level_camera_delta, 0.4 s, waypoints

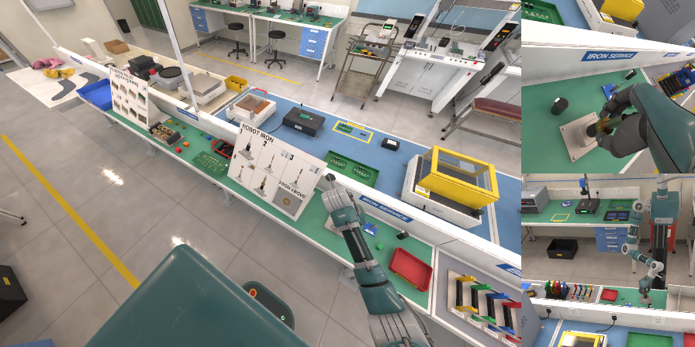R 332 664 270, -1 100 0, 100 1 6, 20, tips 16 29 124, 24 63 125, 6 65 125, -10 40 61, -21 39 55. Base. Camera 756, 0 80 60, 100 0 0

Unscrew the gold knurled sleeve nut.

R501500499501398500485t501517495i499492498m500492497r500501497l500500498 B500500500
